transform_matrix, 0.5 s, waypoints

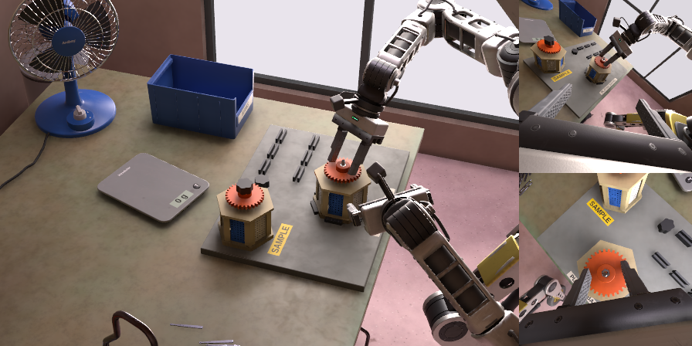R 411 -229 840, 38 25 -89, 56 -83 0, 51. L 407 69 987, -4 -87 -50, -98 -7 21, 110. Base. Camera 774 1216 2006, -10 -77 -63, -99 13 -1
right matrix: 0.736 0.559 0.382 0.411 0.499 -0.829 0.253 -0.229 0.458 0.005 -0.889 0.840; gripper: 0.051
left matrix: 0.218 -0.975 -0.040 0.407 -0.491 -0.074 -0.868 0.069 0.843 0.209 -0.495 0.987; gripper: 0.110
base: 0.000 0.000 0.000

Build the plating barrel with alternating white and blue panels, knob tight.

right matrix: 0.743 0.587 0.320 0.428 0.546 -0.809 0.216 -0.240 0.386 0.014 -0.922 0.873
